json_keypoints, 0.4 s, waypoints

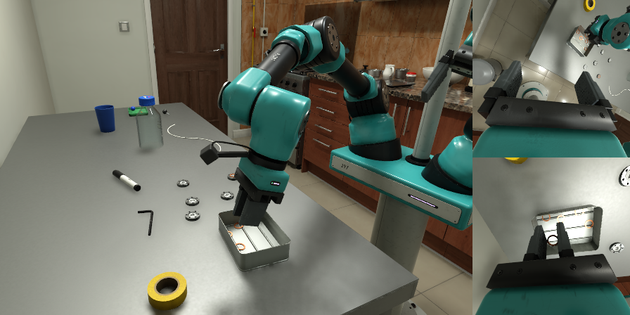R 771 108 91, 31 -6 -95, -19 -98 0, 21. L 524 303 303, 57 -9 -81, 22 -94 26, 94. Camera 1044 505 407, -49 -78 -39, -85 53 1
{"right": {"points": [733.1, 115.6, 205.0, 774.5, 128.3, 91.3, 766.6, 88.1, 91.3]}, "left": {"points": [455.7, 314.1, 400.5, 536.9, 249.5, 317.5, 512.0, 356.8, 288.0]}}

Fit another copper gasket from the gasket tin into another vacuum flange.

{"right": {"points": [749.0, 41.8, 205.6, 793.5, 52.9, 93.1, 786.1, 15.4, 93.0]}, "left": {"points": [455.8, 314.0, 400.6, 536.9, 249.4, 317.5, 512.0, 356.7, 288.0]}}
